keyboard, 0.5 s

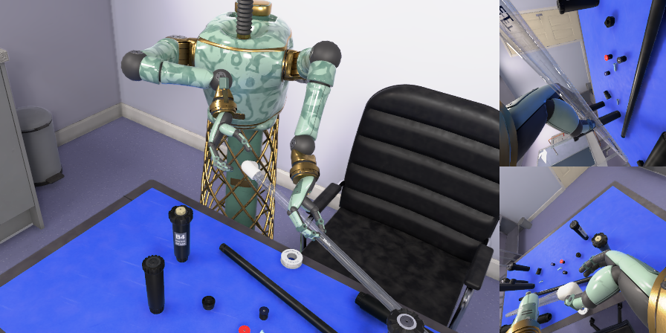R 6 583 901, 67 34 -66, -67 66 -34, 47, tips 13 9 105, 18 69 106, 4 69 105. L 181 660 746, 58 57 -59, 71 1 71, 13, tips 12 -25 104, 16 -53 105, 3 -50 105. Camera 848, 3 56 83, 100 -6 0

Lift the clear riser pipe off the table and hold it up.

R> d4 f2 w5 k41 q19 j39 L> f7 w1 x13
